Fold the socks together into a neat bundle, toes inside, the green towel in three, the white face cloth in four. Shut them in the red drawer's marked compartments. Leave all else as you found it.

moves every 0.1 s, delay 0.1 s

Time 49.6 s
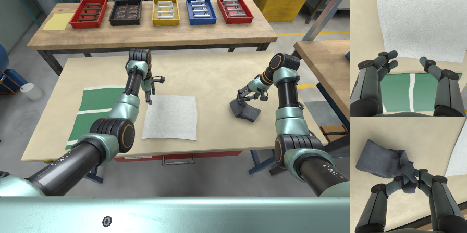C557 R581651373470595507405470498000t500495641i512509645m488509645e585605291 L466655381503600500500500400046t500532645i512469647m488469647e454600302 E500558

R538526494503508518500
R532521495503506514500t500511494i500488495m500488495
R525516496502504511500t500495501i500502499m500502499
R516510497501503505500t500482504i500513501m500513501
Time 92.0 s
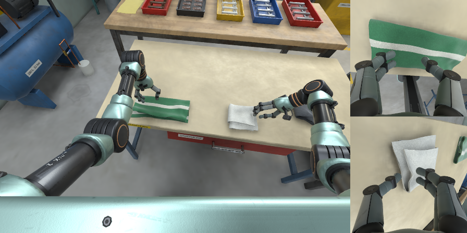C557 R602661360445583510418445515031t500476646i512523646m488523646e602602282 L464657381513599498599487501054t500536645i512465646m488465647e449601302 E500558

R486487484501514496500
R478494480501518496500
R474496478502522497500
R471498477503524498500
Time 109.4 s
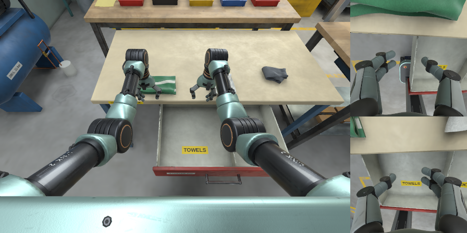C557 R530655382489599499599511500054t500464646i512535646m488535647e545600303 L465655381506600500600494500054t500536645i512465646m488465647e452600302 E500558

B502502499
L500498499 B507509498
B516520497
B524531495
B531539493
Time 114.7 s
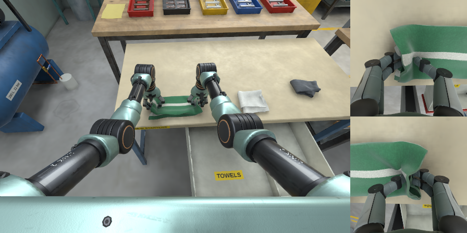C557 R526671382494600500600506506004t500491641i512510643m488513644e542597305 L470671378507600498600493506021t500519645i512481647m488480646e454600302 E500558

R494503497m500481492 L504503498t500497501i500505500m500505500
R494503497 L504503498t500497501i500506500m500505500
Rt500518490 Lt500497501i500506500m500506500
R498503497t500518490i500483494 Lt500496500i500507499m500506499
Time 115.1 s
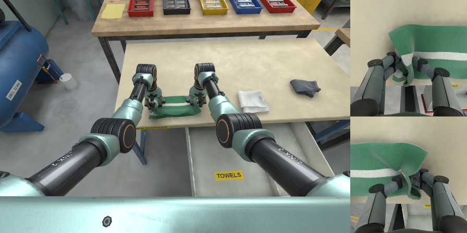C557 R524671382494600500600506506002t500492641i512510643m488511645e541597305 L472671379506600498600494506014t500515645i512484648m488483647e455600302 E500558

Rt500518490i500483493m500482492 Lt500501500i500508499m500507499
L502503497t500496499i500506498m500505498
Lt500485494i500514494m500514495
Lt500475487i500522489m500521490
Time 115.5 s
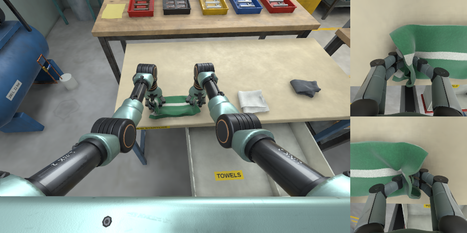C557 R524671382494600500600506506001t500492641i512510644m488510645e541597305 L472671379506600498600494506012t500515645i512487648m488485648e455600302 E500558

Rt500519490i500483493 Lt500472484i500524488m500524489
L500503498
Lm500521490
Rm500481491
Rt500519489i500482492
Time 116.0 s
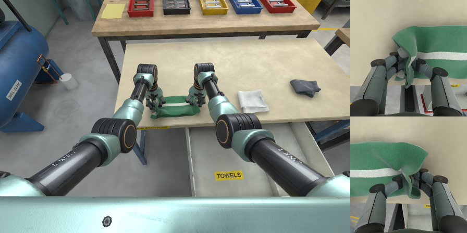C557 R523671382494600500600506506000t500492642i512510644m488510645e541597305 L472671378506600498600494506004t500511644i512490646m488489646e455600302 E500558

hold
R499502498 L499501498500500500500
R500492497498500502500 L498491498499500499500
R501478496498500503500 L496479497498500497500
R502467492498501505500 L496467494498501495500
R501461486499502506500 L496462489499502494500
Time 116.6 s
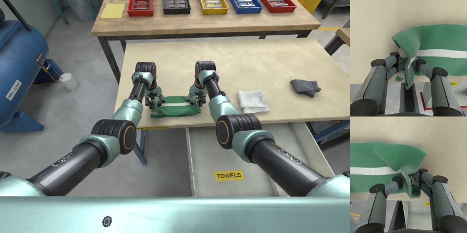C557 R524668381492600499599508506000t500492642i512509644m488510645e541598303 L472667377508600496599492507004t500511644i512490646m488490646e455601300 E500558

R502460477499502507500t500520489 L497460483501503493500
R502462472499503508500 L497462480502503492500
R502469474499503508500 L497469481502503493500
R501476481499503506500 L497477486502503494500
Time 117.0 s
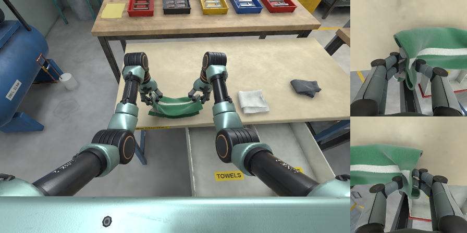C557 R524652373482598498598518503000t500492642i512509644m488510645e542607296 L471652372518598497598482503004t500511644i512491646m488490645e454607295 E500558

R500486489 L499486492
R500495496499500501500m500481491
hold
hold
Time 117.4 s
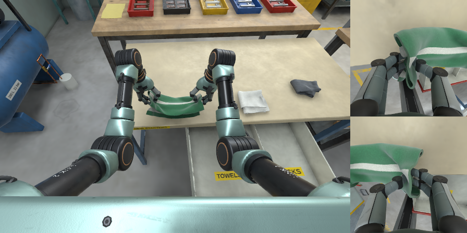C557 R524646368477597498597523500000t500492642i512509644m488510645e542610292 L470646368523597499597477500003t500511644i512491646m488490645e453610292 E500558

R500499498i500482492
hold
Rt500521488
B498498500
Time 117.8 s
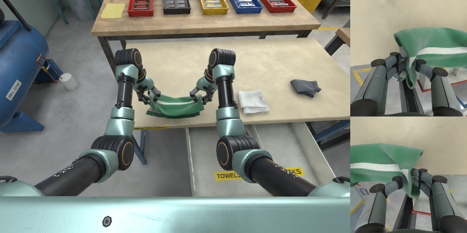C557 R524646368477597498597523501000t500492642i512508644m488509645e542610292 L470646368523597498597477500003t500511644i512491646m488490645e453609292 E500558

B492493501
B485486502
B478479502
B471473503
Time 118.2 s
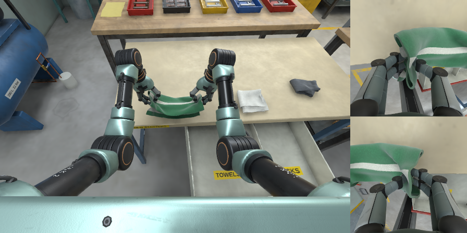C558 R525646368477597497597523501000t500492642i512508644m488509645e544609291 L471646368523597498597477500003t500511644i512491646m488490645e454609291 E500558

B465467503
B461463504
L500499499 B456459504
B452455505
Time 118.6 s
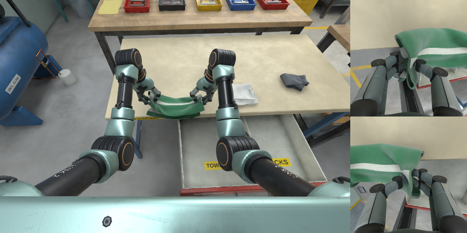C557 R524646368477597498597523501000t500492642i512508644m488509645e543610292 L470645368523597498597477500003t500511644i512491646m488490645e453610292 E500558

B450453505
B448451506
B447450505
B446449505
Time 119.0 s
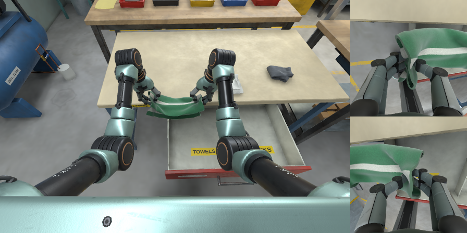C557 R524646368477597498597523501000t500492642i512508644m488509645e542610292 L470645368523597499597477500003t500511644i512491646m488490645e452610292 E500558

B448452505
B450454505
B453456505
B455458505
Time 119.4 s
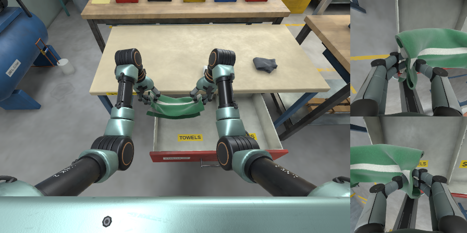C557 R524646369477597498597523501000t500492642i512509644m488509645e542610293 L470645369522597499597478500003t500511644i512491646m488490645e452610293 E500558

B461463504
B466468503
B472473503
B478480502
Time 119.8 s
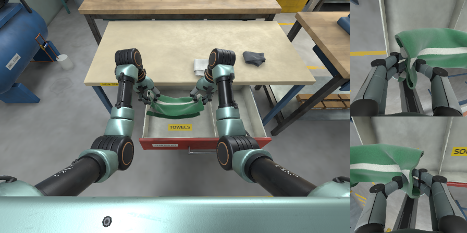C557 R524646369477597498597523501000t500492642i512509644m488509645e542609293 L470645369523597499597477500003t500511644i512491646m488490645e452609293 E500558

B485486502
B492493501
hold
hold
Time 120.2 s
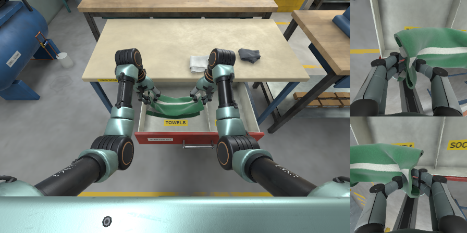C557 R524646369477597498597523501000t500492642i512509644m488509645e542609294 L470645369522597499597478500003t500511644i512491646m488490645e452609293 E500558

hold
hold
hold
hold
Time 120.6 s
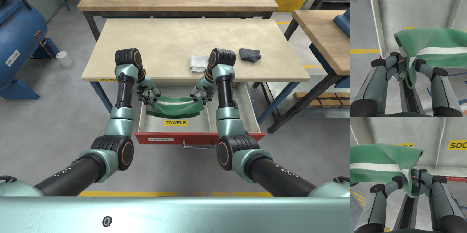C557 R524646368477597498597523501000t500492642i512509644m488509645e543609292 L470646368523597498597477500003t500511644i512491646m488490645e453609292 E500558

hold
hold
hold
hold
